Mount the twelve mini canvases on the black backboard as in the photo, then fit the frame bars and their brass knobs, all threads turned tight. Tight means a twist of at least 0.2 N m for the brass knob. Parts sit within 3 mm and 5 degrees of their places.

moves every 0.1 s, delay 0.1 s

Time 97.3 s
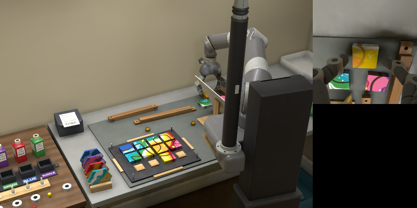C532 R571828816500600500591500542067t500454676i530624657m500544678r470625657e605719731

R500506500
hold
hold
hold
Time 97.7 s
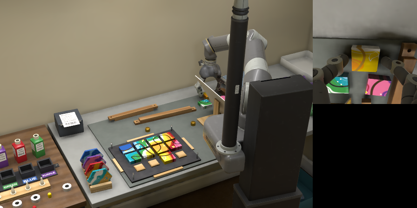C532 R571830816500600500591500542067t500454676i530624657m500544678r470625657e604721732

Rt500509500m500494501
hold
Rm500494501
Rm500493500
Rm500493500
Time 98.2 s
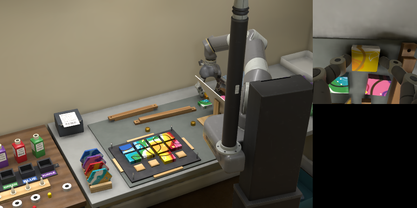C532 R571830816500600500591500542055t500461676i530624657m500539679r470625657e604721732

Rt500504499m500492499
Rt500506499
Rt500507498
Rt500509498
Rt500510497
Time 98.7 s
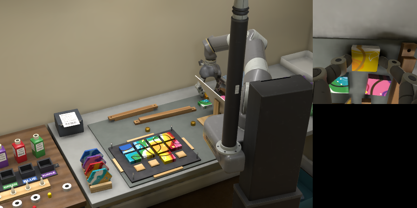C532 R571830816500600500591500542052t500462676i530624657m500537679r470625657e604720732

Rt500510497
hold
R499499500
R497492499
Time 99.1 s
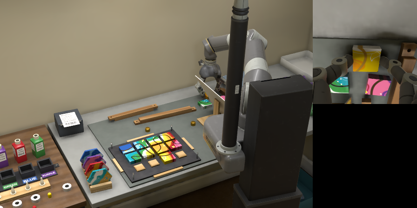C532 R571830816500600500591500542051t500465675i530624657m500539679r470625657e604720732

R494484497e502490499
R487478492e502483497
R479475487e499477496
R470472481500498499500e495472494
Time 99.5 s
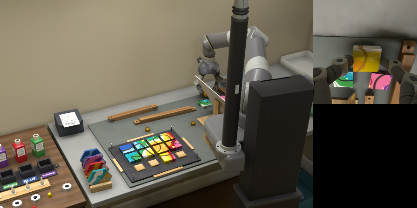C532 R567824814500600500591500542051t500465675i530624657m500540679r470625657e605716731

R463471475500495499500
R459473469500491499500
R458475465500488499500
R458478462500484499500e491474491
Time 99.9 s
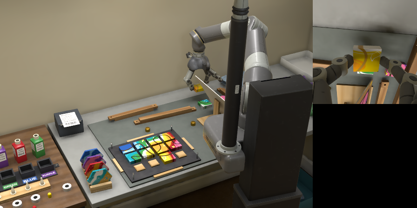C532 R552811803501600501587499549051t500465675i530624657m500540679r470625657e602702728

R460481459500481499500e492477491
R462485455500479499500e491477490
R464487452501479499500e490477489
R467490450501478499500e491479489
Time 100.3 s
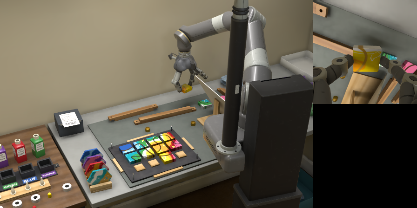C532 R536804788502600503573497568051t500465675i530624657m500540679r470625657e597690723

R470494448501478499500e491481490
R471497447501479499500e490484491
R473500446501479499500e489486491
R476504444501478499500e489488492
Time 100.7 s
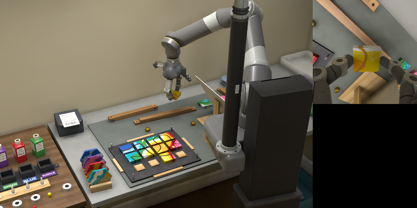C532 R519800762503600507542493590051t500465675i530624657m500540679r470625657e593681718

R479508444501478500500e488491493
R482512445502478500500e487493494
R484515444502478500500e484496496
R486517443501479500500e482498497
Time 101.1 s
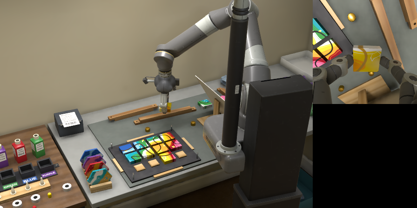C532 R510803740501599510513490599051t500465675i530624657m500540679r470625657e587676715

R488517443501479500500e480499496
R490514442501480501500e479498495
R491511441501482501500e477498494
R492508441501485501500e474498492
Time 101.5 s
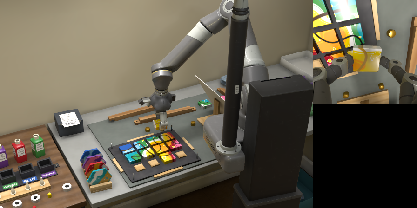C532 R503811711497599513477486596051t500465675i530624657m500540679r470625657e578675713

R491506441501488500500e472499491
R491504443500491500500
R492503447500495500500
R494504456500498500500
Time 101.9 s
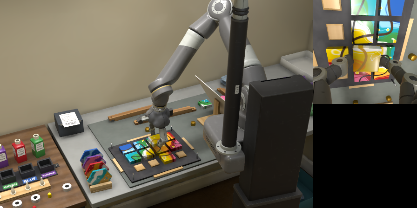C532 R499814685494599514458484590051t500465675i530624657m500540679r470625657e564675708

R495506465499499500500
R496508476
R498509486
R499506493
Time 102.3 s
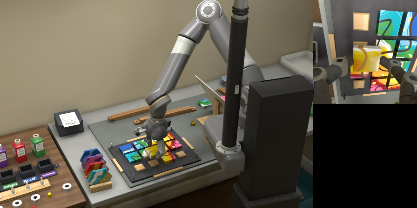C532 R497816669493599514456484589051t500465675i530624657m500540679r470625657e553677705

hold
hold
hold
R501503500500500501500
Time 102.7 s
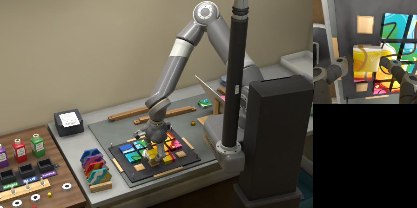C532 R496818667493599514456485589051t500465675i530624657m500540679r470625657e551678705

R501506500
R501509500501501502500e496508504
R502511500501501502500
R502511500
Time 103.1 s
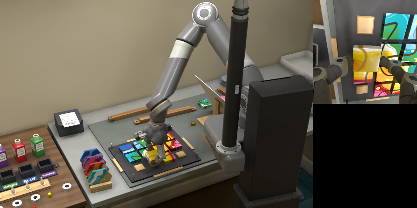C532 R496820667492599515457483589051t500465675i530624657m500540679r470625657e550680706

R500509500500500501500
R500507500
hold
R500501500
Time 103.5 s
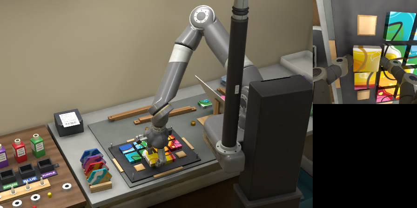C532 R497825667490598515458483589051t500465675i530624657m500540679r470625657e548684707

hold
hold
hold
Rt500499501m500495500
R501499500t500499500m500499500
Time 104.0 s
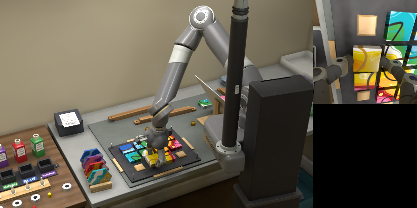C532 R497825667490598515458483589051t500465675i530624657m500540679r470625657e548684707

Rt500499500m500501500
R500498500t500498500m500503500
R500494501t500497500m500504500
R501489503t500492500m500506499
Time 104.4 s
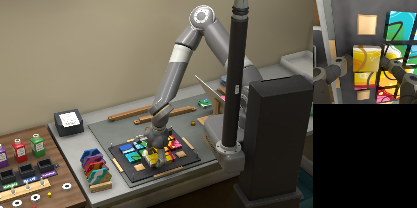C532 R497824667490598515458483589056t500463675i530624657m500542680r470625657e548683707

R504482507t500492500m500503499
R506475513m500501499
R509468521500502500500t500496501m500499499
R512465528500506500500
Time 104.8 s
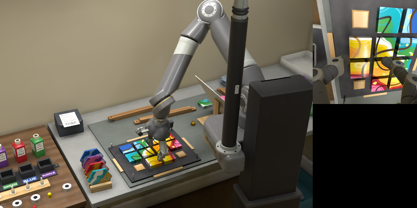C532 R499815672490598515458482589066t500456675i530624657m500545679r470625657e555676706

R515463535499511500500
R517462540499515500500e553476494
R518463544498521501500
R519465546498526501500
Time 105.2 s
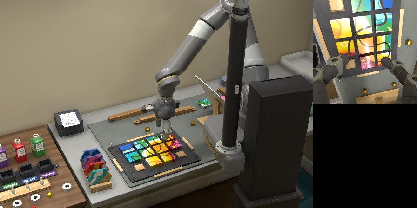C532 R505800685492598516472483595067t500454676i530624657m500544678r470625657e577664702

R519468547498531501500
R520470547498535502500e533488488
R521471549499538502500e529491488
R522473550499539502500e523492488
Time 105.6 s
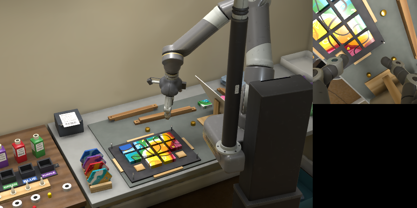C532 R515783709497599515526486596067t500454676i530624657m500544678r470625657e595657696

R522475550499538503500e517493488
R524477550500538503500e513494490
R526479550501538502500e509496493
R527481551501538502500e506498496
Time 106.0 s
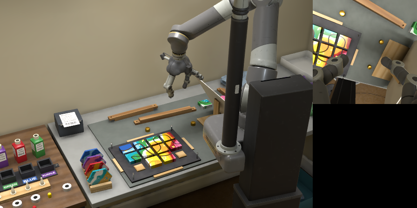C532 R526772731501599514576490564067t500454676i530624657m500544678r470625657e604654691

R528485551501538503500e504500499
R530488550502538502500e502502502
R532493550502538502500e501505506
R532500549503538502500e500508511
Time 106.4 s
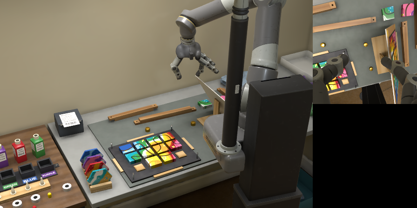C532 R538766751505599513598493517067t500454676i530624657m500544678r470625657e607654691

R533508548503538501500e499512516
R534516546503538501500e498516520
R533525542504538500500e498520523
R530530538504535499500
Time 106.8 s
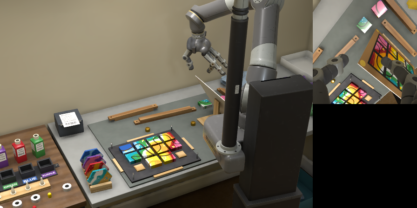C532 R555771774511599512587496451067t500454676i530624657m500544678r470625657e607659698

R522528527503526500500
R515523518503517500500
R512520513502514499500
R511520513501513499500e489509510
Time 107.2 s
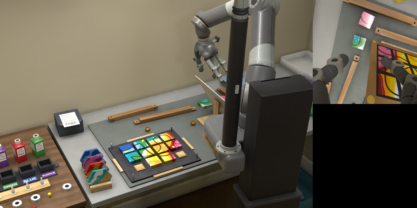C532 R565782786515598510563498422067t500454676i530624657m500544678r470625657e606668707

R512523514501512500500e474502506
R513524514502511500500e465501504
R513524514502510499500e466506505
R514526515502510499500e470512509
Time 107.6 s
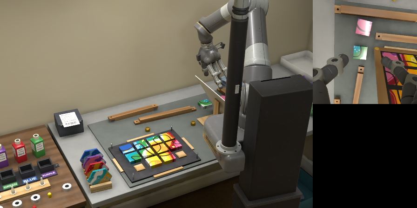C532 R569792791517598508548499412067t500454676i530624657m500544678r470625657e596671711

R516534518501510500500e476520514
R518540519501508500500e482528518
R517539516501505499500e485527516
R513532511e487522512
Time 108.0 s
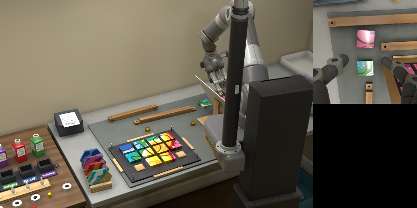C532 R578809800519598506534499406067t500454676i530624657m500544678r470625657e585680717

R509524507501500500500e489517508
R506517504e491511504
R503508502e494505502
hold
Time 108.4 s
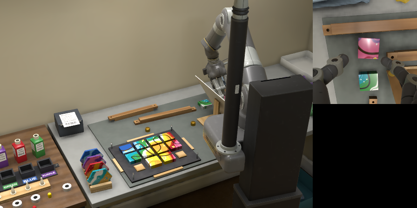C532 R581819803519598507533500406067t500454676i530624657m500544678r470625657e580689722

hold
R500500499
R500501500
R502504500
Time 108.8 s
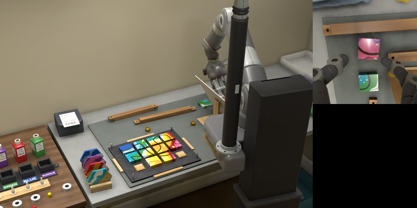C532 R581819803519598507533500406067t500454676i530624657m500544678r470625657e580689722

R504508500e497505502
R505512500e493508503
R505515500e492510503
R503514500e492509503
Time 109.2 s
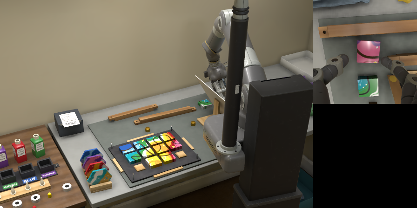C532 R583822803519598507533500406067t500454676i530624657m500544678r470625657e578691723

R502511500e494507502
R501507500e494505501
R500505500e493505501
R499502502e495503500
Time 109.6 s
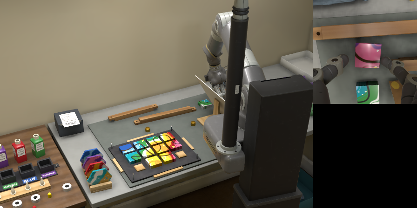C532 R584827803519598507533500406067t500454676i530624657m500544678r470625657e575695724

R499501503e496503500
R498500505
R498500506
R498500505
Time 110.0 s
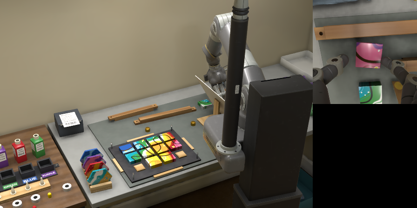C532 R583828805519598507533500406067t500454676i530624657m500544678r470625657e573696724

R499500503
R500500501
R501500498e495499499
R501502497e493500498
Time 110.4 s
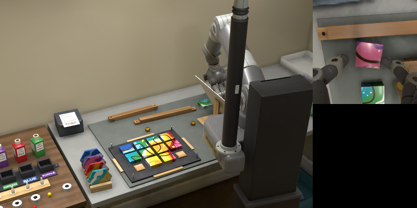C532 R583828805519598507533500406067t500454676i530624657m500545678r470625657e573698724

R500503498e495501499
R500504499e497502500
R501503500
R500503500
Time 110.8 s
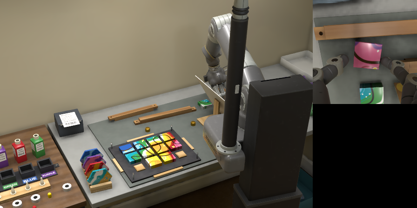C532 R583829805519598507533500406067t500454676i530624657m500545678r470625657e571698724

R500502500
hold
hold
Rt500509500m500493500
Rm500494501
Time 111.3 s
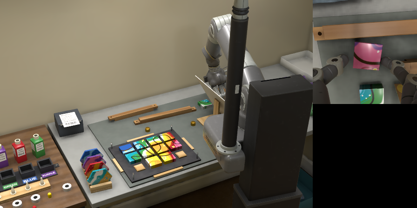C532 R583830805519598507533500406067t500454676i530624657m500544678r470625657e571699724

Rm500494501
Rm500494500
Rt500503500m500493500
Rt500504500m500492499
Rt500505499
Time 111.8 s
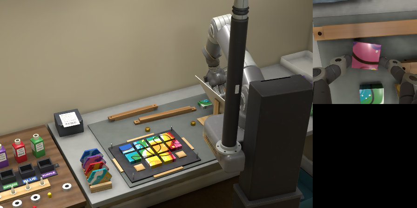C532 R583830805519598507533500406054t500461676i530624657m500538679r470625657e571699724

Rt500507499
Rt500509498
hold
Rt500510497
hold
R500499500
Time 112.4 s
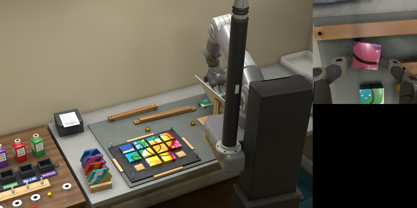C532 R583830805519598507533500406052t500464676i530624657m500539679r470625657e571699724

R498492500
R495483500
R491473500500499500500
R487466500500497500500
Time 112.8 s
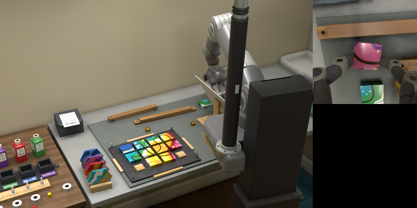C532 R582826805519598507533500406051t500465675i530624657m500540679r470625657e570696723

R479459498499491500500
R471456495499483499500
R464458488499473499500
R461463482499465499500e502464476
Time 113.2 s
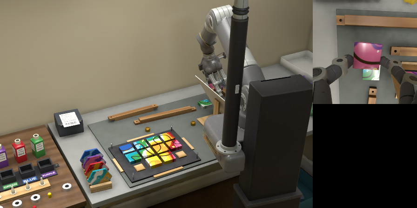C532 R573809804518598510547500412051t500465675i530624657m500540679r470625657e568685717

R464470480499462499500
R467477479499460499500
R470483479499459499500
R472486479499460499500
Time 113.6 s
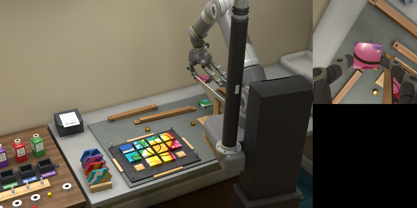C532 R556795796512598518588498452051t500465675i530624657m500540679r470625657e569670706

R473487477499460499500
R474488476499459499500
R475489475499459499500e520487491
R476490474500460499500e521489492
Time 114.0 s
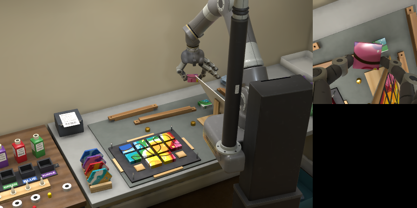C532 R543789786501598522599495514051t500465675i530624657m500540679r470625657e575661699

R477492473500460499500
R478494471500459499500
R480496470500459500500
R482498468500459500500
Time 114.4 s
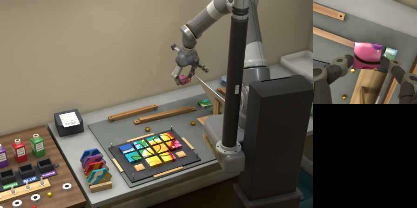C532 R533786773490598520570493571051t500465675i530624657m500540679r470625657e583657695

R485499467500459500500
R489502466501460500500e523500503
R493505465501460500500
R497507464500459500500
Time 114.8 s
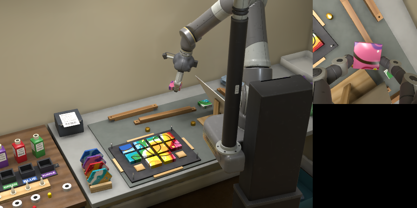C532 R525785758481597512514490599051t500465675i530624657m500540679r470625657e591655695

R500510464500459501500
R502511465500459501500
R504512465500459501500
R505513466500460501500e521515514
